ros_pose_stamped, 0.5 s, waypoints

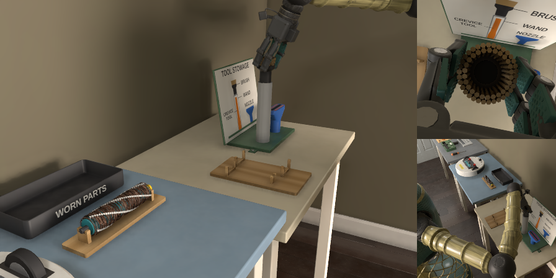R 713 -381 1035, 40 -9 -91, -24 -97 -1, 57. Camera 421 852 1230, 35 -87 -34, -93 -37 -1
pose: {position: {x: 0.7125, y: -0.3810, z: 1.0355}, orientation: {x: 0.970, y: -0.121, z: 0.211, w: 0.021}}
gripper: {position: 0.0571}

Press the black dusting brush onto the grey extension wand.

pose: {position: {x: 0.7128, y: -0.3826, z: 1.0148}, orientation: {x: 0.972, y: -0.122, z: 0.199, w: 0.018}}
gripper: {position: 0.0989}
